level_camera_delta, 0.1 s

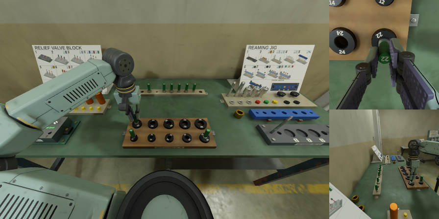R -139 384 331, 0 100 0, -100 0 0, 15. Base. Head 0 46. Camera 475, 0 72 69, 100 0 0

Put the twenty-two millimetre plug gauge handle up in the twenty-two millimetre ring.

R500505500500500500493
